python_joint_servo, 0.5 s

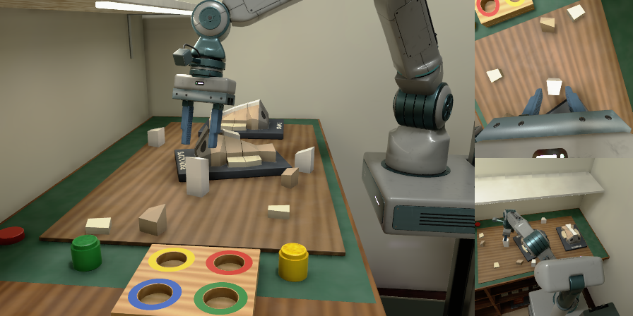R joints -56 32 -39 90 35 59 -70, 551 310 117, 9 22 -97, 97 -24 3, 46. Torso joints 390. Base. Camera 372 1103 334, 13 -95 -30, -99 -13 0
arm.servo_j([-0.976, 0.564, -0.682, 1.564, 0.612, 1.025, -1.228])
arm.gripper.move(0.046)
torso.move(0.390)
base.move(0.000, 0.000, 0.000)

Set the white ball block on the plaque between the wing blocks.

arm.servo_j([-0.982, 0.562, -0.693, 1.583, 0.640, 1.007, -1.128])
